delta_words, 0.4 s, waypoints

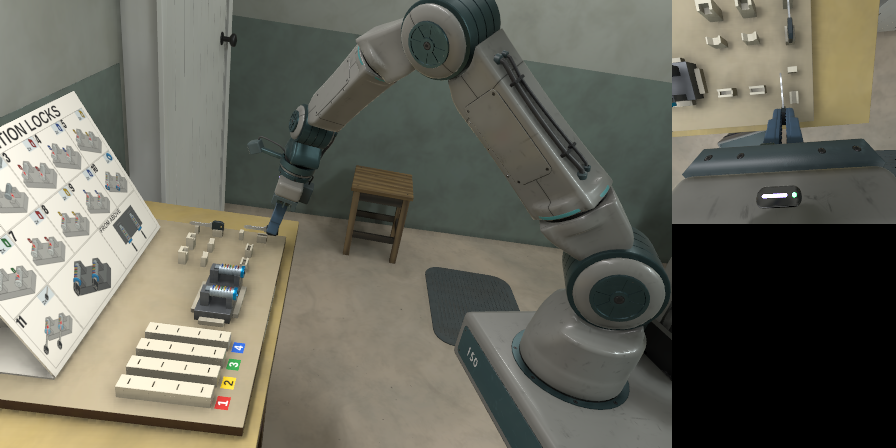R -56 498 893, -24 97 0, 2 0 100, 6. Base. Camera 1390, 7 47 88, 99 -14 0

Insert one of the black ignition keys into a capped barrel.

R right 35 up 4 near 156 tipaway 0 close 6 B500500500
